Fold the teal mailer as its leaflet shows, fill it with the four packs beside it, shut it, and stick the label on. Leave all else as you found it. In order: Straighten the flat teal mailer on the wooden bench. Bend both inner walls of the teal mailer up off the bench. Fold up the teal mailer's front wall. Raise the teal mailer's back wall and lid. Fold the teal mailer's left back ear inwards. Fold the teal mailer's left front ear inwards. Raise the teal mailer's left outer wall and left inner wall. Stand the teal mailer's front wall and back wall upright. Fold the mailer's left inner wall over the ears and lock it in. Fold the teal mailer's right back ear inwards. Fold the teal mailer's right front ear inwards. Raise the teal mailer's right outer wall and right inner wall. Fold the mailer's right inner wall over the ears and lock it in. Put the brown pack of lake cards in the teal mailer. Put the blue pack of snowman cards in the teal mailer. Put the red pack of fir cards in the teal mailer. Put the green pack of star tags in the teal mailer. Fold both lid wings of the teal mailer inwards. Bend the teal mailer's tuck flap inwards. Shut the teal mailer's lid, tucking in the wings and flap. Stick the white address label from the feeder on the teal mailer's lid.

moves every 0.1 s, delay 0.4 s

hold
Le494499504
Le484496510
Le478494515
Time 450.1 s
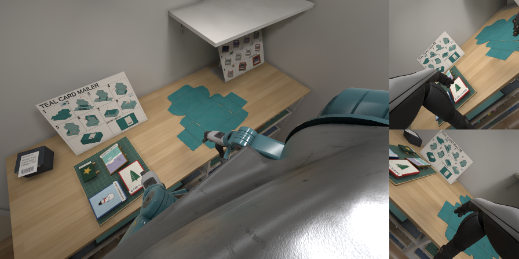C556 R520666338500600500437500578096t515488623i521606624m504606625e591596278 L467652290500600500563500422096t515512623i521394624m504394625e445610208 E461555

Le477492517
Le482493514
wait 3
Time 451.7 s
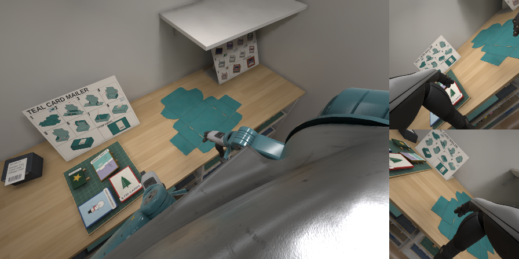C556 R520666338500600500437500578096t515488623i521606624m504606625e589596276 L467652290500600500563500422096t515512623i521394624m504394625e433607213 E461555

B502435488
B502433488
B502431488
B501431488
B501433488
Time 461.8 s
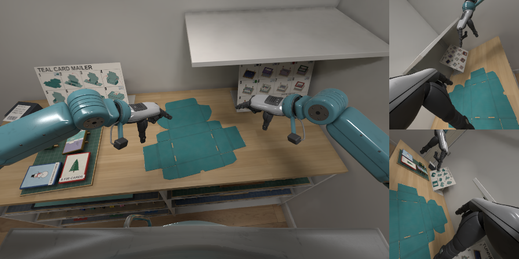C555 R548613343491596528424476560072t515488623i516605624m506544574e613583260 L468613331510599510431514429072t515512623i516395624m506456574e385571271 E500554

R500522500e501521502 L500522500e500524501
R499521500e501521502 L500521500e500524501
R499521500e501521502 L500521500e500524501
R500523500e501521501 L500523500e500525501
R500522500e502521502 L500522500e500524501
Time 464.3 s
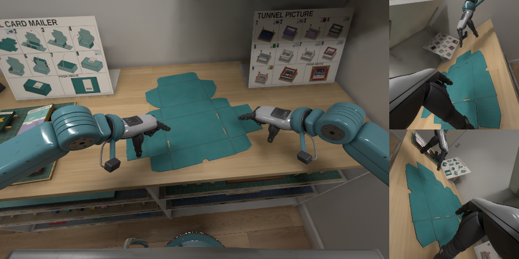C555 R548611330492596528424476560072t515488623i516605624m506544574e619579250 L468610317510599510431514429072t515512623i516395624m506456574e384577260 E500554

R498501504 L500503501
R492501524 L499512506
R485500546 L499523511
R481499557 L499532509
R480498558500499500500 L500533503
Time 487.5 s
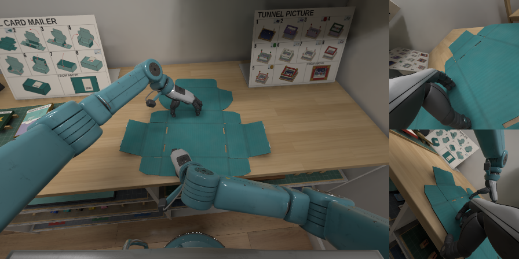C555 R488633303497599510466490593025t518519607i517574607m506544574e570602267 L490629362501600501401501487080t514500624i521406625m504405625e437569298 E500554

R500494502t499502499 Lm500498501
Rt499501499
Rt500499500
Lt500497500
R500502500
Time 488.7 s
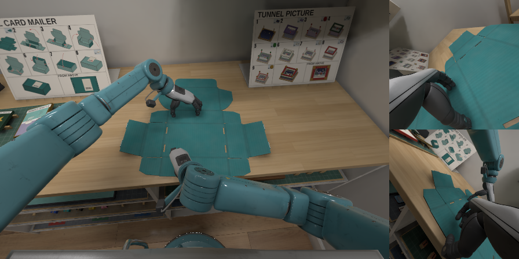C555 R488630302496599510466489594024t516519606i517574607m506544574e569602266 L490629362501600501401501487080t514500624i521406625m504405625e436569298 E500554

R500501506 Lt504499500
R500501507t502500500 Lm502500501
R500501506 Lt505500500
R500501506 Lm502501500
R500501506t501500501 Lt506500500
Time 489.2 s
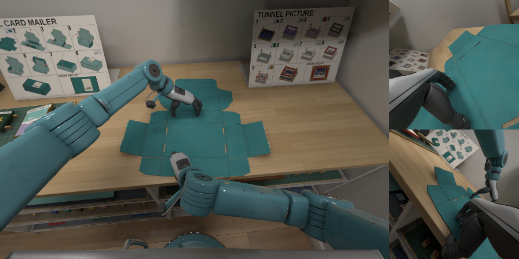C555 R488634301496599510467489594025t516519606i517574607m506544574e570603266 L490630361501600502401501487079t512499625i521406625m503404625e435570298 E500554

Lm502501500
Lt507500500
Rt499502500 Lm502502501
Lt508501501
Rt498502499 Lt509501501m502503501
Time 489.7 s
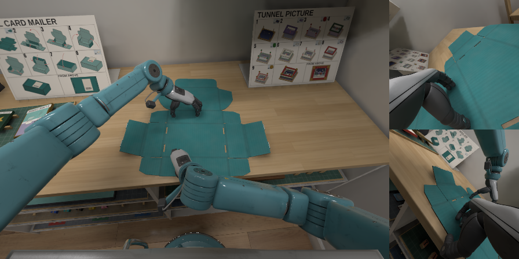C555 R488634304496599510466490594025t518518606i517574607m506544574e570602267 L490630361501600502401501487080t512500624i521406625m504404625e435570298 E500554

R500500504
R500498504t498503499 L497513495t509501500m501503501
R500495504 Lt509500500
R500492504
R500490504t498504498 Lm501504501
R500489504 Lt505499501
R500488504
R500489504t497504498 Lt503498501m501504501
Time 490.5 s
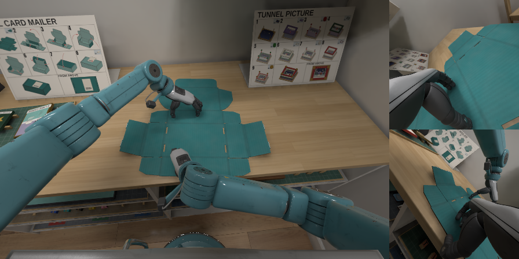C555 R488633304497599510466490594026t518518607i517574607m506544574e569602267 L490630361501600502401501487081t516501624i521406625m504404625e435570298 E500554

R500493504 Lt502498500
Lt501497500
Lt500497500
Lt499497500
R500495505 Lm501504501
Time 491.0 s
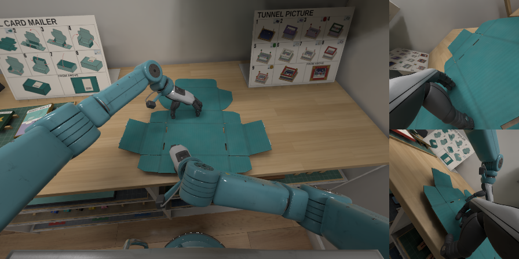C555 R488628304496599510466490594025t517519606i517574607m506544574e568601269 L490630361501600502401501487082t519502625i521406625m504405625e435570298 E500554

R500483508t499502498e498494510 Lt498496501
R501472510e495491515
R501467513e493490517 Lt498495501
R500467515 Lt497495500
R500467517t499501499
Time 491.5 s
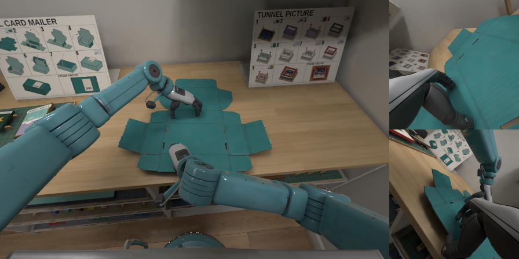C555 R488626304497599510466490594024t517520606i517574607m506544574e568601269 L490630361501600502401502487082t518502624i521406625m504405625e435570298 E500554

R500469520 Lt496494500
R500471522t500501500
R500472524t501500500 Lt496494501
R500474525t501500500e497480522 Lt495493501
R500475527e503472527
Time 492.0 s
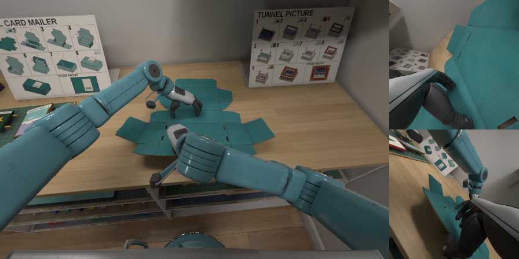C555 R488609310496599510467489594023t517520605i517574607m506544574e564596277 L490630361501600502401502486082t518502624i521406625m504405625e435570298 E500554

R500477529t501501500e507466528
R500484522t501501500e510468524 Lt495492501
R500503498e510487509 Lm502505500
R500521477e508508494 Lt494492500
R500531469t501500500e507519486 Lt494491500
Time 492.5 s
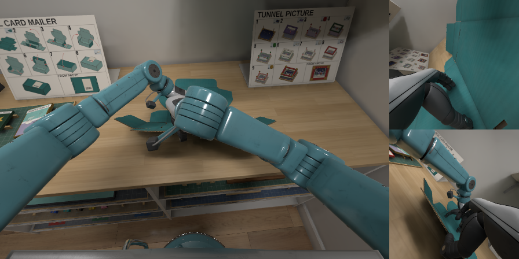C555 R488594322497599510466489594024t518519606i517574607m506544574e561586288 L490629361501600501401501486082t517502624i521406625m504405625e435570298 E500554

R499535470e506521483
R499538474e507520482 Lm501504501
R500538477500498500500e508520481
R500531479502495501500e512519480 Lt494490501
R500523480503490503500t497500500
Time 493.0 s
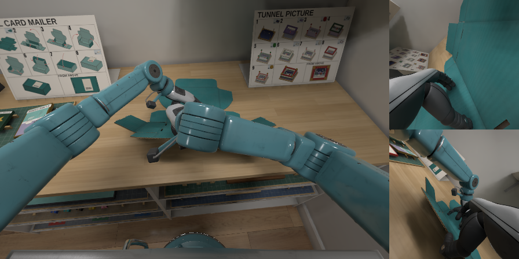C555 R488601315496599510467489594024t520520606i517574607m506544574e566583290 L490630361501600501401501486081t516502624i521406625m504406625e435570298 E500554

R498519484505486504500 Lt494490501
R497518489506484504500
R495519492507483504500 Lm500503501
R496520495506484504500 L497507496
R497520503504489503500t499500500 L497491492497501499500e486498500
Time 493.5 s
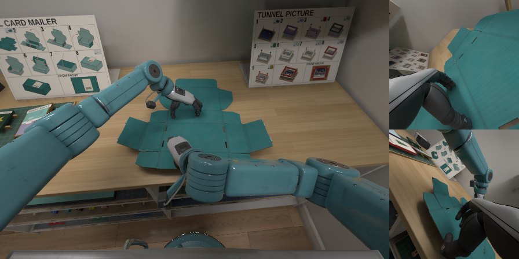C555 R488617303493599514457485589024t519520606i517574607m506544574e571592280 L490630361501600501401501486080t515501624i521406625m505406625e435570298 E500554

R499517511502494502500 L498477485493501498500t499495500m501503501
R499509517 L500474476487502497500t503503500m500500501
R500503518 L501485468483503496500t504507500m500497500
R500501513 L501494465481503495500t504507499m499497499
L501502465482502496500
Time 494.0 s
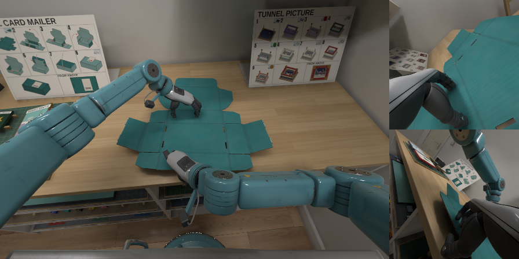C555 R485626300483596520439473574024t517520606i517574607m506544574e582593275 L490628359500600499401500487072t510494625i521406625m504408626e432570297 E500554

L501517467488501498500
L501528473494501499500t501501500
L500528484
L499521494
R500498501 L499517497
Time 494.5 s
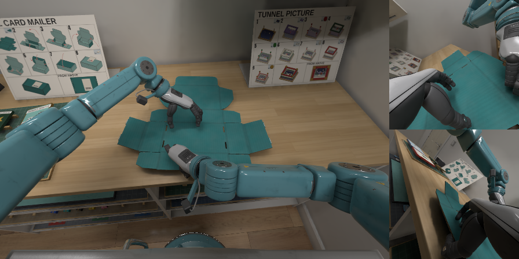C555 R485628307482596521437472573024t516520606i517574607m506544574e583591277 L490622340507595470401504490079t515500624i521406625m504406625e427571295 E500554

Rt500501499
hold
hold
R499490504505497502500e505495505 Lt500497501m499499501
R498483509511493504500
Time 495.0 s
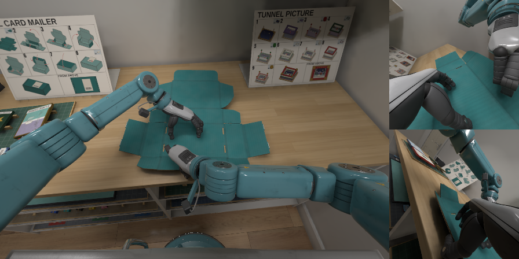C555 R485629307481596521438472573025t517518607i517574607m506544574e583591277 L491629335507594467401504491081t515502624i521406625m504406624e426577293 E500554

R499481513513490505500t500502498 Lt500496501
R499483516512488504500 Lm499499502
R499486518511486503500t499503498 Lt500496501
R499491519510484501500t498503498
R499496524509484500500 Lt500495501
R500501529508486500500t497502498 Lm499498501
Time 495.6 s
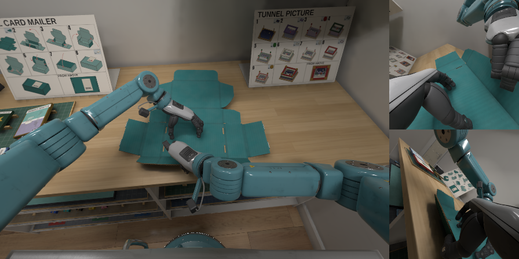C555 R484623310474592531433460563026t518518607i517574607m506544574e587589278 L491629335507594468401504491081t515502624i521406625m505406625e426576293 E500554

R500508530505490499500
R501512525501494499500t497501499
R501503503498501500500
R501494481497507500500t497500500e503506493 Lt500495501
R502496470493512499500t498499500 Lt500494500
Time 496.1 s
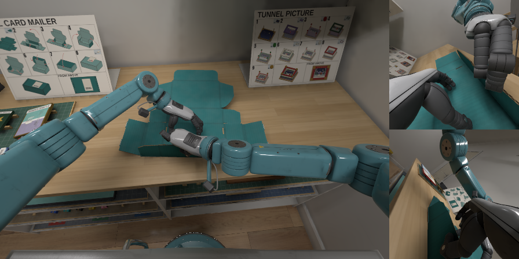C555 R483619320462584538422449535024t519520605i517574607m506544574e592580283 L491629335508594468401505491081t515502625i521406625m504406625e426577293 E500554

R502502470490514498500t499499501 Lm498498501
R505502470490512496500t500498501
R511496471492508495500t501498501
R520484481496502494500t501499501
R527473492499496493500 L499513497
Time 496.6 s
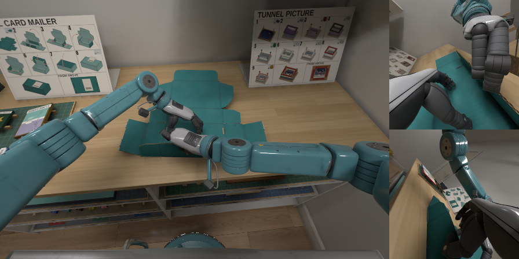C555 R483619320463585538422449537023t516521605i517574607m506544574e592581283 L491629335507594468401505491081t515501625i521406625m505406625e426577293 E500554

R530467499500494493500e527461512 Lt500494501
R528469501500494494500e526460510
R518481501500496496500
R507493501 Lt500493501
Lm498498500
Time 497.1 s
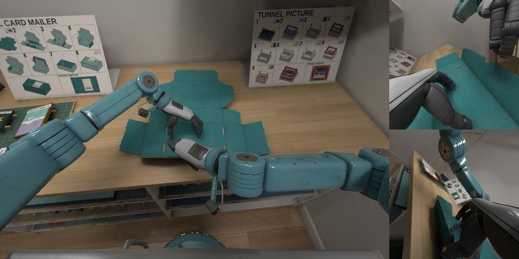C555 R490615306475592531425461553025t516519606i517574607m506544574e596580281 L491629335508594468401505491081t515501624i521406625m504405625e426577293 E500554

hold
Lm498499500
hold
R500501502 Lt500493501
R500501503
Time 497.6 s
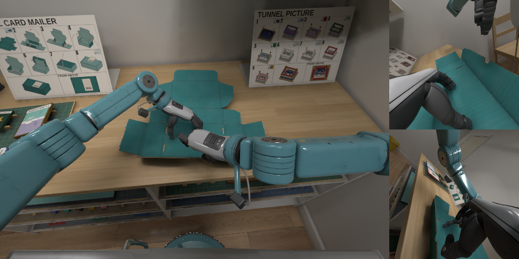C555 R500604305480593530418467547025t516519606i517574607m506544574e603568284 L491629335508594468401505491081t515501624i521406625m504405625e426577293 E500554

hold
Lm499499501
Lm499500501
hold
Rt500499501i500502502m500500501
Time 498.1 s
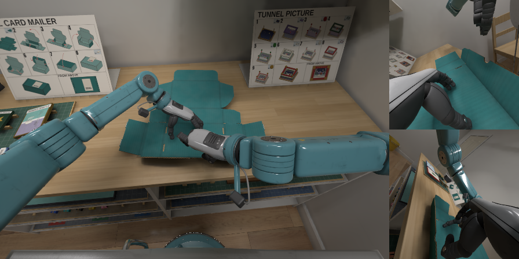C555 R500604306480593530419467548025t516519606i517574607m506544574e603568284 L491629335507594468400504491081t515501624i521406625m504405625e426576293 E500554

Rt501490510i499513506m500504513 Lt500492501m499500502
Rt501474514i501535507m498527535
Rt500459507i503544501m498564538
Rt497458495i505540494m499579521
R500500501t496468487m500559502 Lm498500501
Rt499483489i503511495
Rm500512495
Rt501498497m500506497
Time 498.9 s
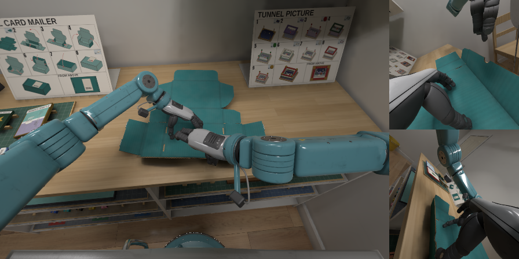C555 R500604306480593530419467548095t517488620i518613614m503583615e603568284 L491629335508594468401505491080t515501624i521406625m504405626e426577293 E500554

L500501501500500500500
hold
Lt500496500m499501500
Lt500502500
Lt500504500
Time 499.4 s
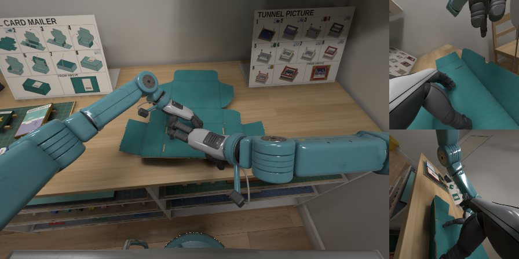C555 R500604306480593530419467548096t515464607i521630607m504630609e603568284 L491629335508594468401505491080t515501624i521406625m504405626e426577293 E500554

Lt500505500m500501500
L500500500t500505499
Lt500505499m501500499
Lt500503499
Lt500501500
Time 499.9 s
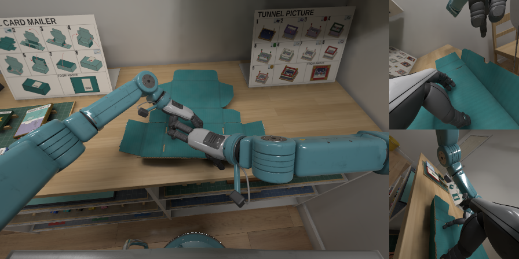C555 R500604306480593530419467548096t515464606i521630607m504630608e603568283 L491628335508594468401505491075t515496625i521406625m503406626e426577292 E500554

Rt500501501i500498501m500499501 Lm501499500
R502495503501499498500t500506506i500493506m500493506 Lt500505500i500494500m500493500
R506488507503497494500t500512510i500488510m500488510 Lt500510499i500492501m500488501
R510490512505494491500t500511509i500488509m500488509 Lt500510498i500492500m500489500
R514500514507493489500t500509506i500487509m500487509 Lt500506499i500496500
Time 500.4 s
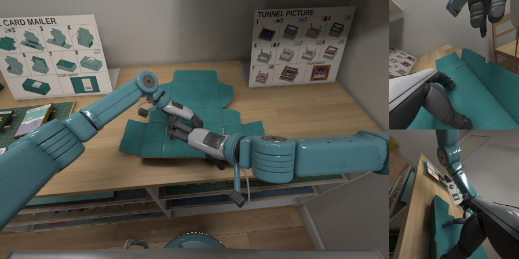C555 R500604306480593530419467548096t515464606i521630607m504630608e603568283 L491628335508594468401505491080t515502624i521406625m504406625e426577292 E500554

R515507516508492487500t500506503i500487508m500488508 Li500497499
R515509516508492487500t500504502i500488507m500488506
R515509517508492487500t500504502i500487505m500487503
R515510516508492487500t500505503i500487502m500487501
R513514515507493488500t500508504i500490501m500494500
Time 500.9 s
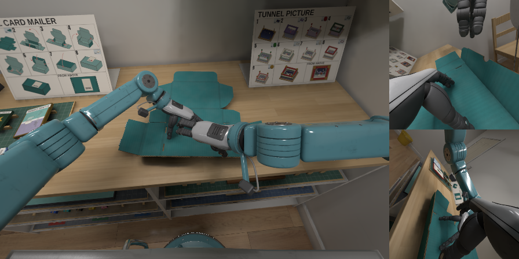C555 R505602311490592537411475538096t515476617i521615619m504615620e605561286 L491628335508594468401505491096t515512623i521396625m504394625e426577292 E500554

R510519515506494490500t500508504m500494500
R504527513504496493500t500511503i500498500m500496500e495505503
R499537510t500511502e491516501 Li500496499
R496542507t500509501e490524498 L498490501499500500500
R496542506t500503500i500499500e490525497 L496476501499499500500
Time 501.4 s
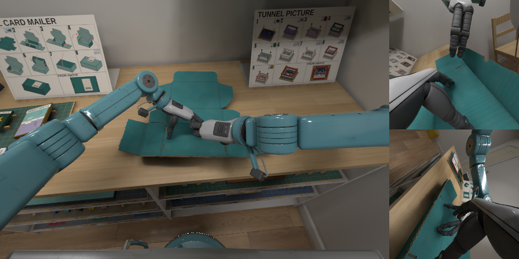C555 R513608320504587549403492522096t515485622i521596625m504598625e606555287 L491628335508594468401505491096t515512623i521398625m504394625e426577292 E500554

R497534504t500505501i500497500m500498500e492520497 L491471507501495501500
R498524502t500502500i499500500m500500501e495514497 L486477515503489503500
R500513501501500500500i500501500 L481483523505484504500
Rm500501500 L479488526505483504500
Rt502502500 L478490529505483505500
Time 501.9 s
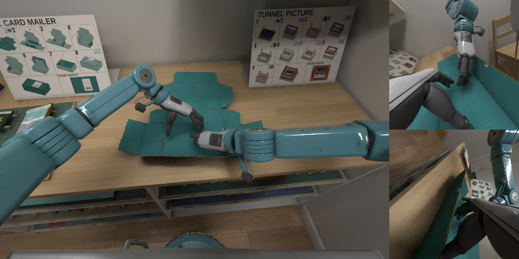C555 R512627325507586551402497520082t515497624i521594625m504595625e602563287 L490622336508594467401505489096t515512623i521394624m504394625e424575293 E500554

L478489530505483505500
L478489529506483504500
Rt503503501i504502500 L478490529506483504500
L478490529506483505500
Rt504503501 L478490529506483505500
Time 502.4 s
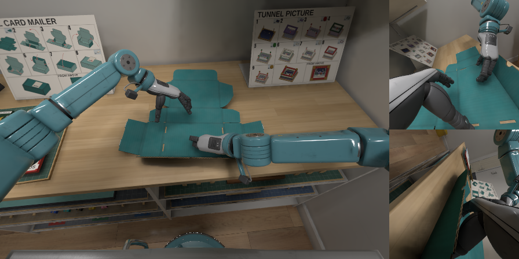C555 R512630326505585553402494519081t513498624i518593625m504594625e601567286 L481615347508597477406500465096t515512623i521394624m504394625e415570293 E500554

Rt504503501i505503501 L479489529506483504500
Rt504503501 L479489529506483504500
Rt504504501i506503500 L485493521504488503500
L493498510
Rt502503501i503503500m500499500
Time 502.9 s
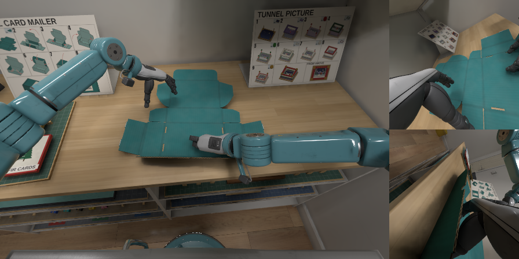C555 R512630326505585553402494519080t514498624i519594625m504595625e601567286 L468608364505599491424498435096t515512623i521394624m504394625e410566293 E500554

Rt501506501i501499501m500498500
hold
Rt501508500i501498500m500498500
Rt502510501i502497500m500498500
Rt502509501 L499502501
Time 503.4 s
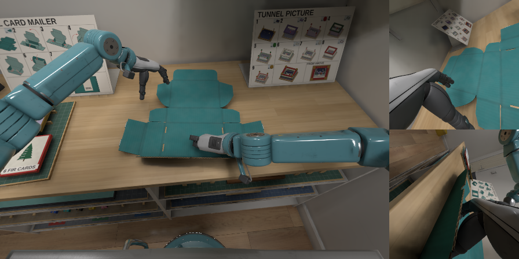C555 R512630326505585553402494519080t515499625i520594626m504594625e601567286 L462605371503600496434499425096t515512623i521394624m504394625e410563294 E500554

Rt502507501i502498500
Rt502505501i502500501m500501500
Rt502504500 L500501502
Rt502503500i503501500m500502500
R501508501 Lt499507497i500501500m500510500
Lt498516492i501508502m500515501
Rt502502501i503501500 Lt498517492i501515504m500515501
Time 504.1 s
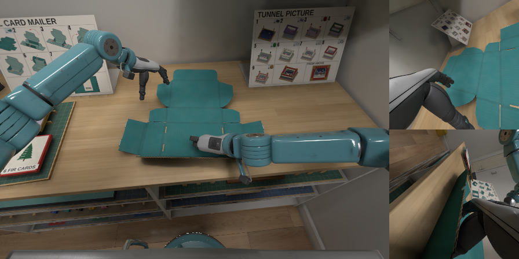C555 R512630326505585553402494519079t513499624i518594626m504592625e601567286 L462606371503600496434499425096t515512623i521394624m504394625e409563294 E500554

Ri503502500 Lt499513493i500515503m500514500
Rt502501501 Li500514502m500513499
Rm500501500
Rt502502500i503501500 Li500507500
Rt502503500i503500500 Li500506500
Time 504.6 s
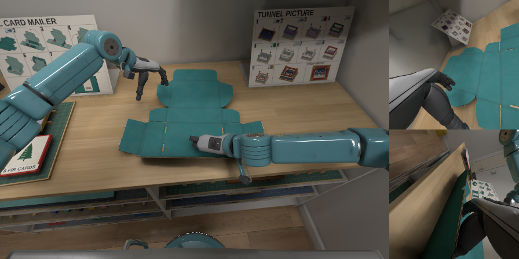C555 R512630326505585553402494519080t513499624i518594625m504593625e601567286 L462606371503600496434499425096t513527616i522404627m504409626e410563294 E500554

Rt502504500m500498500 Li499505499
Li500504499
Rt502503501m500499500 Li500504499
Ri503501501 Li500505499
Rt502502501 Li500505499
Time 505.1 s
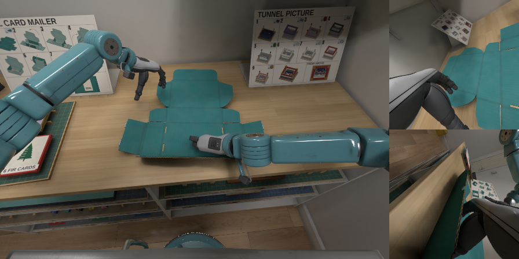C555 R512630326506585553402494519080t513499624i518594625m504594625e601567286 L462606371503600496434499425096t513531614i522419628m504420625e410563294 E500554

L497503505500497501500i500504498
L491511520501490501500i500502499
Rt502503500i503500500 L486518533503484500500
Rt502505500m500499500 L483520539504482500500
L483521539504481500500
Rt502504501 L488526535504481500500
Rt502503501i503500500m500501500 L493530527504481500500
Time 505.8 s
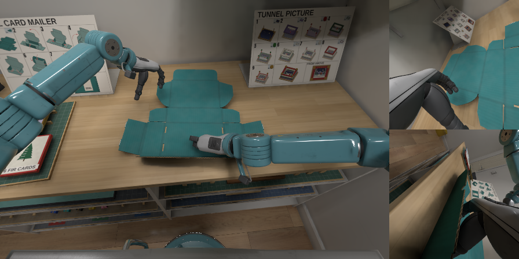C555 R512630326505585553402494519079t513499624i518594626m504593625e601567286 L461606373502600496437498423093t513531614i521427625m504420625e411563295 E500554

Ri503501500 L498533518504483500500
Rt502502500 L502534512503485500500
L504528507502488501500
L503514504
hold
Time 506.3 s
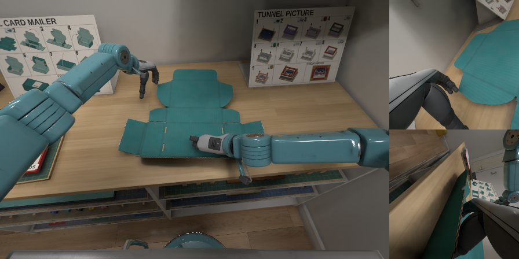C555 R512630326505585553402494519079t513499624i518594625m504592625e601567286 L454620392503600503468504405093t513531614i521427625m504420625e427563299 E500554

hold
Rt502501501
hold
hold
Ri503500500m500501500 L501501501
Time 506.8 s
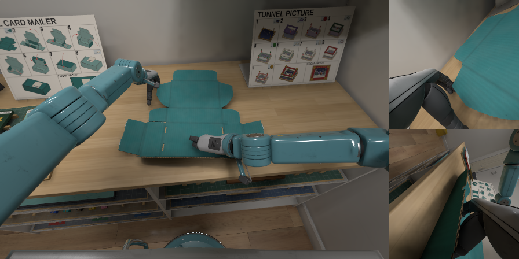C555 R512630326505585553402494519079t513499624i518594625m504593625e601567286 L455630395501600507484507401093t513531614i521427625m504420625e440563301 E500554

hold
hold
hold
L511502498
L523502495
L524498493
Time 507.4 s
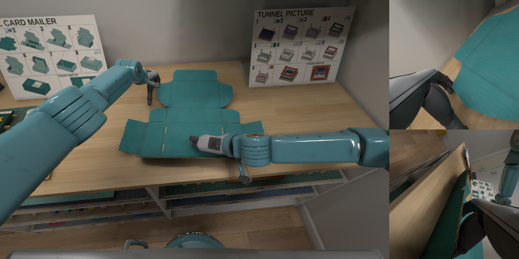C555 R512630326506585553402494519080t513498624i518594625m504593625e601567286 L455630395501600507484507401093t513531614i521427625m504420625e441562301 E500554

L518491492e479505497
L511479489i500502500
Rt503503500m500498500 L506468485i500506500
L505463480i501510499
L503464476500501500500
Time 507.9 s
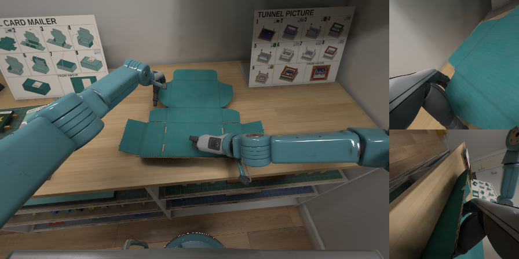C555 R512630326506585553402494519080t513498624i518594625m504594625e601567286 L462630394501600507485507401093t513531614i521426625m504420625e438566300 E500554

L502468472
L502471469i501506500
L503475465e472494491
L502478463
L500482461
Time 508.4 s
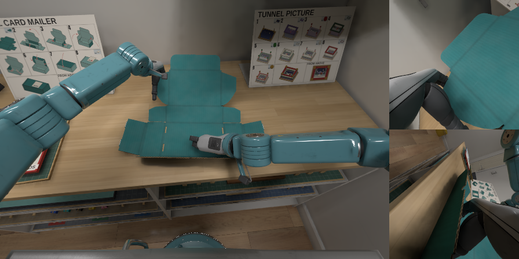C555 R512630325505585553402494519080t513498624i518593625m504592625e601567286 L464613386501600508486508401092t513531614i520427625m504420625e420564297 E500554

L500486459
L500491458
L499494458
L499497457
L499499457e483500487
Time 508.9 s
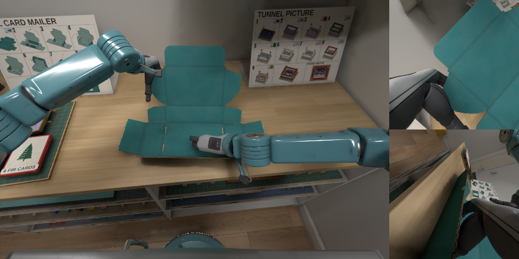C555 R512630326505585553402494519079t513498624i518594625m504592625e601567286 L464599368502600508486508401090t513531614i521431625m504420625e405562292 E500554

L499504457e484501487
L499507458e486503486
L499511459e488506486
L499514460
L499519462
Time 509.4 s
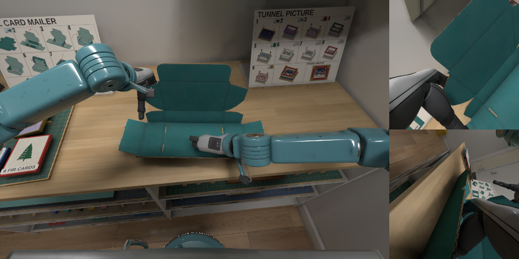C555 R512630326505585553402494519079t513498624i518594625m504592625e601567286 L464595345501600508485508401090t513531614i521431625m504420625e395563285 E500554

L500518469
L500504497
L501487529
L501481547
L501483550
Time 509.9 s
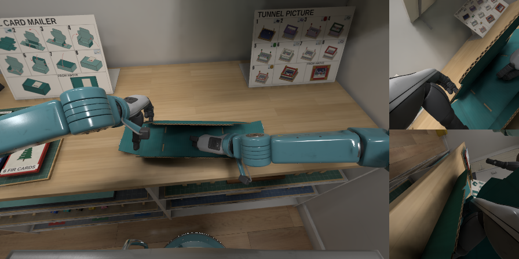C555 R512630326505585553402494519079t513498624i518594625m504592625e601567286 L464601323501600508485508401090t513531614i521431625m504420625e389567277 E500554

L501489551e514489518
L501494553e516490518
L500500553
L500505552
L500512551
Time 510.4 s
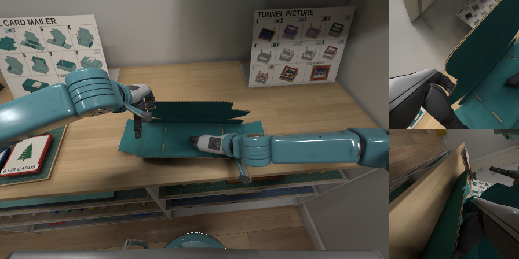C555 R512630326505585553402494519079t513498624i518594625m504592625e601567286 L464597336501600507485507401090t513531614i521433625m504420625e392565282 E500554

L500518550
L496522547501501500500
L489522541501502500500
L472515528501505500500
L458507515501508500500e481495493
